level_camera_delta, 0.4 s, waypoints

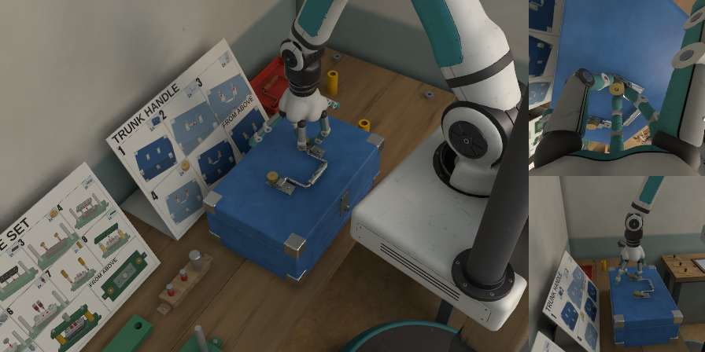R 37 1032 1018, 1 100 1, 49 0 -87, 28, tips 0 -22 147, 113 -37 129, 13 17 146, -13 18 147, -112 -36 129. Base. Camera 1213, -4 75 66, 100 5 0

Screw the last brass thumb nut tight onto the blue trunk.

R499499500500501500478t500506500i500500501m497496500r505494499l500500500 B500500500
